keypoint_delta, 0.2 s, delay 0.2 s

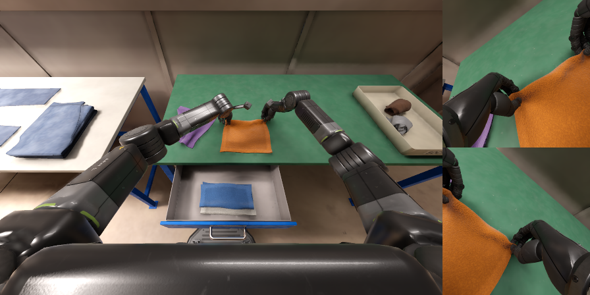R 237 566 572, -12 99 -6, -22 4 97, 0, tips 18 47 121, 23 61 126, 4 54 124, -13 52 121, -27 54 109. L 39 567 549, 12 99 -3, 1 -3 -100, 0, tips 17 -46 121, 22 -62 125, 4 -61 125, -13 -56 122, -28 -58 109. Base. Head 0 54. Camera 1415, 0 82 57, 100 0 0

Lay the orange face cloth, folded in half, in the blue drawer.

R500505500t501523487i497478491m500493496l500500500 L500505500500500505500499496t502477487i498519493m501510497r500501500l501501500 B500500500
